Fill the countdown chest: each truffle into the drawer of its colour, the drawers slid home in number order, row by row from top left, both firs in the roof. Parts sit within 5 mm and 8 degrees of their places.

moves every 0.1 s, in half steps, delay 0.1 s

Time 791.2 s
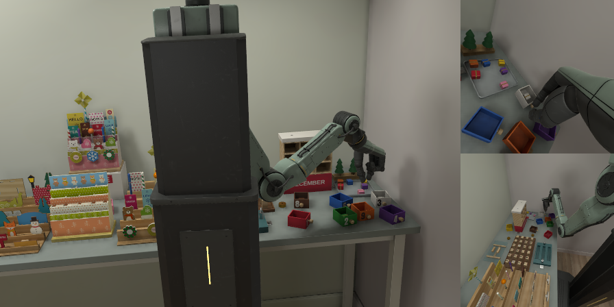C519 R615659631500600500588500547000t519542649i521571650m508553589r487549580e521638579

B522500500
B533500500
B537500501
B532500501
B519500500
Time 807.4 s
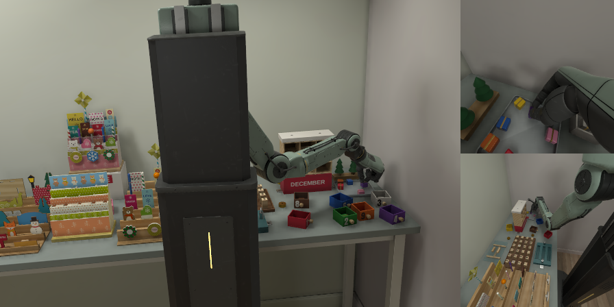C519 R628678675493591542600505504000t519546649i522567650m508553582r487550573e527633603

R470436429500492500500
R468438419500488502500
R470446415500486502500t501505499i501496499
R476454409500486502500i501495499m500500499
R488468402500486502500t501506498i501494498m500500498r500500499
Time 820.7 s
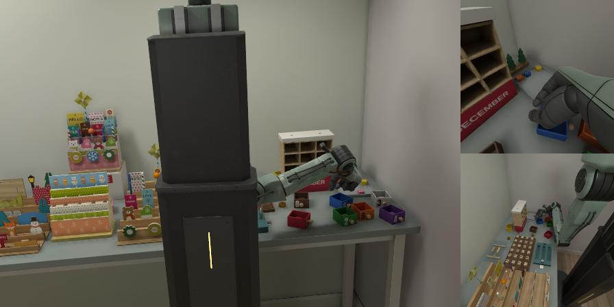C519 R594676652467580550589509545001t519542649i522571650m508552589r487549580e506645584

R570502570510530506500
R568502568510530504500
R566504566508526504500
R555504557504518502500
R545502545502510500500
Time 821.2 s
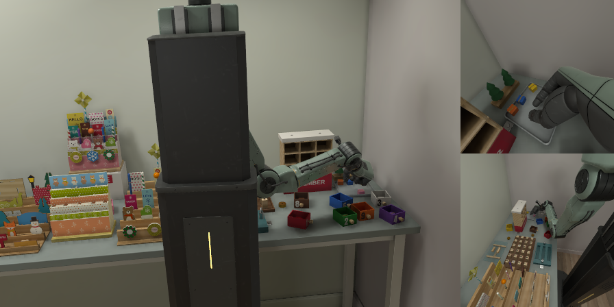C519 R613676672476574563597512521001t519542649i522571650m508552589r487549580e519640593

R527500525
hold
hold
hold
R494506518
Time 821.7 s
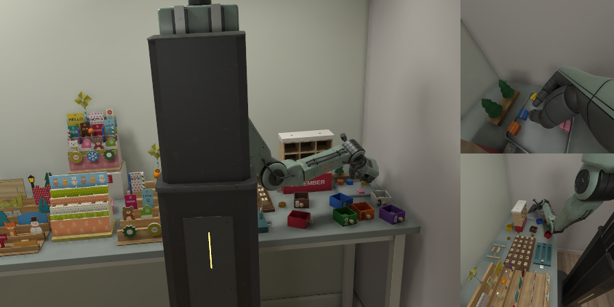C519 R620676678479573565598513518001t519542649i522571650m508552589r487549580e524636597

R491514538
R491516542500502498500
R491518534
R494520520
R498520508
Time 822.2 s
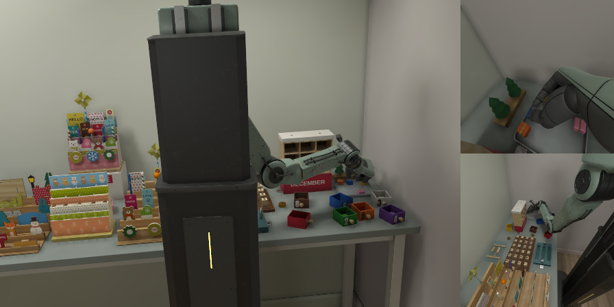C519 R618680686480573565598512517001t519542649i522571650m508552589r487549580e524636600

R500514500
hold
hold
hold
hold
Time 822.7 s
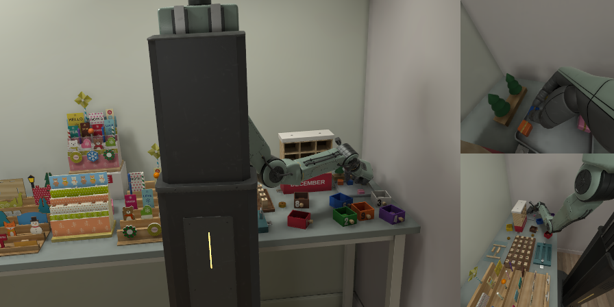C519 R617683687480573565598512517001t519542649i522571650m508552589r487549580e524635600

hold
Rt500501500i500499500
Rt500505500i500496500
Ri500495500
Rt500505500i501495500
Rt500500499i501494500
Rt500503499i500497499
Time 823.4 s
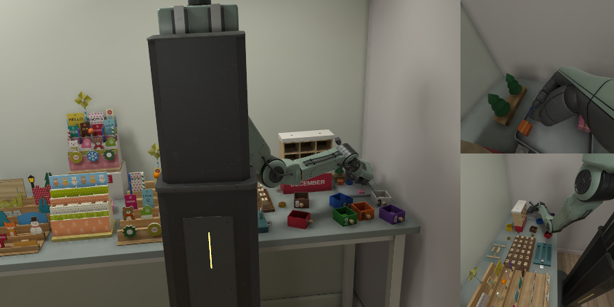C519 R617683687480573565598512517000t520544649i522567651m508552589r487549580e524635600

Rt500506498i500495498m500500497r500500497
Rt500505499i500498498m500500496r500500496
Rt500505499i500500499
Ri500501499m500500496r500500497
R500498500i500501499r500501497
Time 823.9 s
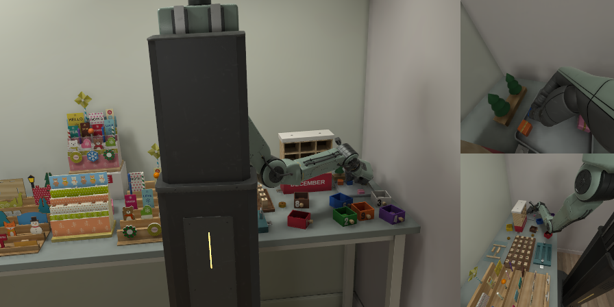C519 R617683687480573565598512517000t519544649i522562650m508553586r487549576e524635600

R498486498i500501499m500500497
R496472492
R487462468500496500500
R477460443500492500500
R468466425498486498500
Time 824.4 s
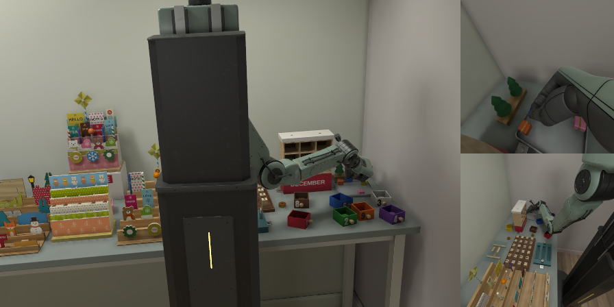C519 R616678684480574565598512517000t519544649i522562650m508553582r487550573e522637598

R464470417496480498500
R462476413496476498500t501506498i500500499r500500499
R462480413496474496500i500499498m500500499
R462482413496474496500t501507498m500500498r500501498
R464482413496474498500m500501497r500501498
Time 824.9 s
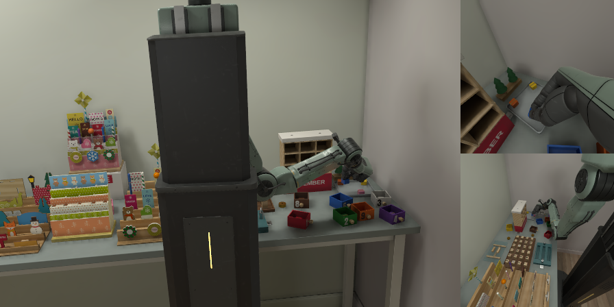C519 R606670661472576558594509534000t519544649i522563651m508553582r487550573e514642588

R466490421496478498500t501507498r500501497
R470498433498482498500m500501498
R479514452498486500500
R489524472
R496520488
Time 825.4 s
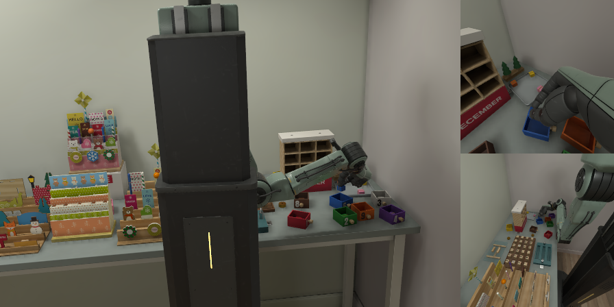C519 R597669641465579550587507549000t519545649i522566650m508554579r487551569e511644581

R500508498500498500500t501504499i501497499m500499501r500500501
Rm500499502r500499502
hold
R498502500i500497499m500500502r500499502
R498522500
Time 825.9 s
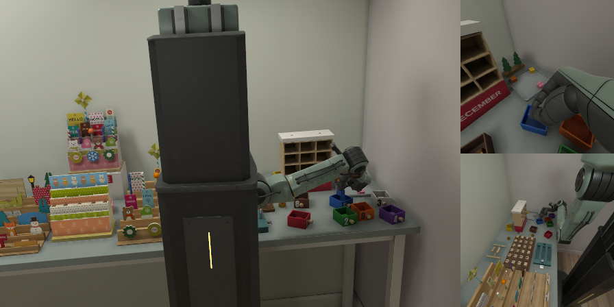C519 R597671640464579549586508551000t519545649i523566650m508553580r487550571e510644581

R500544500
R500546500
R500536500
R500520500
hold
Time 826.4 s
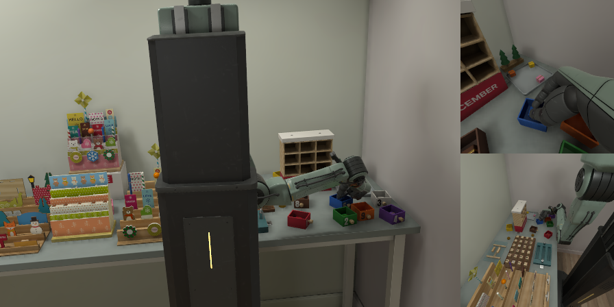C519 R597681640463579550586508551000t519545649i522566650m508553581r487550572e509645580

hold
Rm500500501r500500501
Rt500502499i500498499m500500502r500500502
Rt501499500i500502500m500499504r500499505
Rt500497500i499504500m500499505r500499506
Rt500497500i499505500m500500506r500499505
Rm500500503
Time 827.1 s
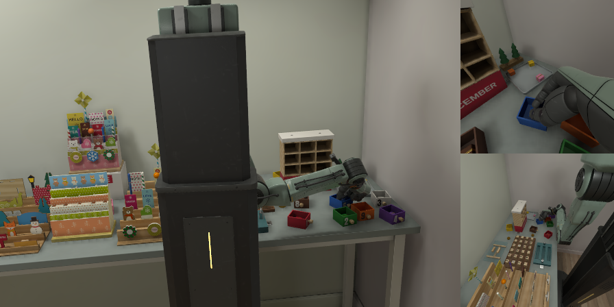C519 R597681640463579549586508551000t520544649i522567650m508552585r487549577e509645580

R500498500i500502501m500500502
R500488500m500500501
R500476500
R504472508
R508474520500498500500
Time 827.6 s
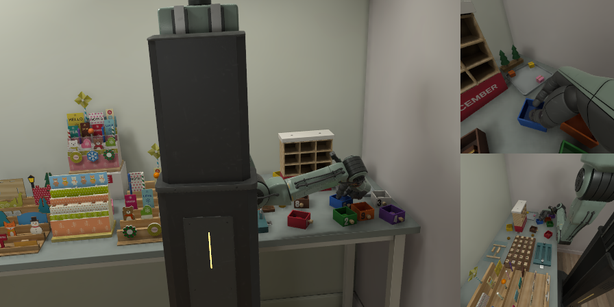C519 R597679640464579549586508551000t519542648i522571651m508552589r487548579e509645580

R515480542496490498500
R519490562494480496500
R524496569492472492500
R524500569492468490500
R524500567492466488500
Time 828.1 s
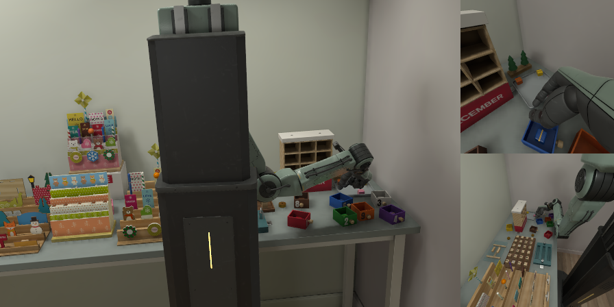C519 R601675652460582541578508562000t519542648i522571651m508552589r487548579e520640586

R524500567492466488500
R522500569494466486500
R522500569494466486500
R522500565496468486500
R522500563496470486500
